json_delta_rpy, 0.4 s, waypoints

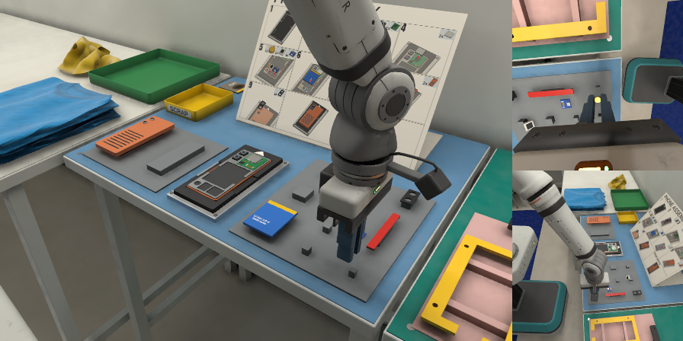R 526 -156 45, 0 0 -100, -99 -12 0, 11. Base. Camera 137 -374 450, 59 60 -54, 70 -71 -2

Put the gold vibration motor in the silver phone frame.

{"arm": {"position": {"x": -11.2, "y": 164.2, "z": 19.7}, "rotation": {"roll": 0.1, "pitch": 0.1, "yaw": 0.0}, "grip": 0.07}, "base": {"forward": 0.2, "left": 0.0, "turn_left": 0.0}}
